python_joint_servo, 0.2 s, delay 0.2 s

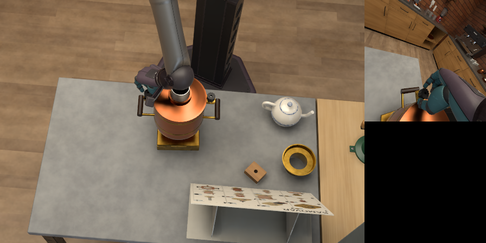R joints 9 66 32 88 112 -74 -21, 528 2 1062, 0 0 -100, -21 -98 0, 17, tips 16 24 124, 15 69 125, 6 43 70, -10 41 61, -22 40 55. Torso joints 975. Base. Camera 1236 417 2571, -40 -16 -90, -44 90 3
arm.servo_j([0.156, 1.146, 0.564, 1.539, 1.963, -1.293, -0.361])
arm.gripper.move(0.017)
arm.move_thumb(0.016, 0.024, 0.124)
arm.move_index(0.015, 0.069, 0.125)
arm.move_middle(0.006, 0.043, 0.070)
arm.move_ring(-0.010, 0.041, 0.061)
arm.move_little(-0.022, 0.040, 0.055)
torso.move(0.975)
base.move(0.000, 0.000, 0.000)

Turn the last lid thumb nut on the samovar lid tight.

arm.servo_j([0.212, 0.994, 0.468, 1.925, 1.241, -0.852, -0.636])
arm.move_middle(0.006, 0.043, 0.072)
arm.move_ring(-0.010, 0.041, 0.065)
arm.move_little(-0.022, 0.040, 0.058)
